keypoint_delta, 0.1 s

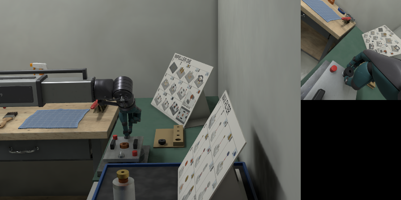R -115 581 1571, 0 100 0, 11 0 99, 24, tips 14 27 122, 25 67 123, 6 66 124, -8 29 65, -17 31 56. Base. Camera 1573, -1 28 96, 100 4 0

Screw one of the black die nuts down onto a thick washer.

R498500500486500510520499488t501502500i500498500m500498499r500500501l501500501 B500500500
